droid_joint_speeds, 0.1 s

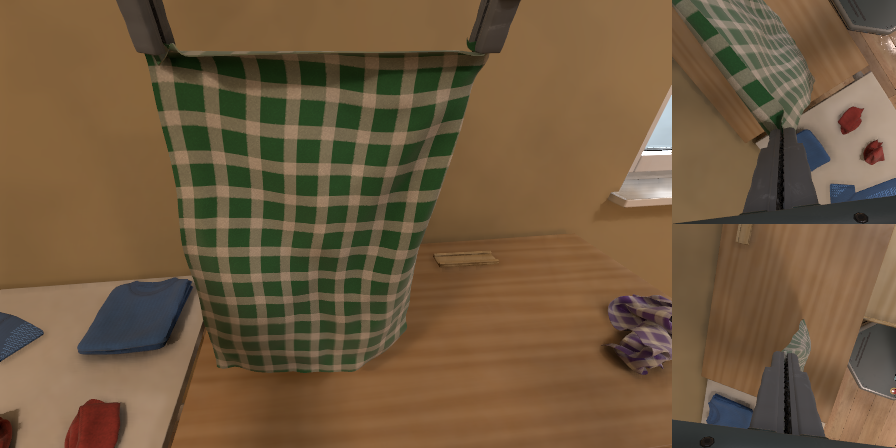R joints 161 30 -117 88 -43 98 133, 482 -191 1409, 26 2 -97, -96 -11 -26, 2. L joints 148 26 -93 86 -52 107 -52, 476 119 1409, 25 0 -97, -86 46 -23, 2. Torso joints 651. Base. Head -6 30. Camera 144 -9 1402, 86 -9 -50, -10 -100 0

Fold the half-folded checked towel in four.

[0.00, 0.00, 0.00, 0.00, 0.00, 0.00, 0.00, 1.00, 0.00, 0.00, 0.00, 0.00, 0.00, 0.00, 0.00, 1.00, 0.000, 0.000, 0.000, 0.00, 0.00, 0.00]
